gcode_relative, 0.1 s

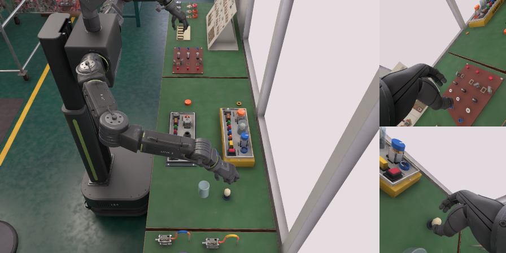R 584 -527 94, -1 1 -100, 100 -3 -1, 37, tips 12 15 104, 20 64 105, 6 64 105, -8 34 55, -18 33 50. L 393 358 191, 0 0 -100, -97 26 0, 36, tips 13 -15 105, 20 -64 106, 6 -64 105, -9 -34 55, -18 -33 50. Base. Camera 451 -1184 1090, 0 68 -74, 100 1 1

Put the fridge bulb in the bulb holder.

T1 G91 G1 X2.2 Y-4.2 Z-4.7 A-0.2 B-0.1 C-1.6 S36.9
T2 G91 G1 X0.0 Y0.0 Z0.0 A0.0 B0.0 C0.0 S36.6
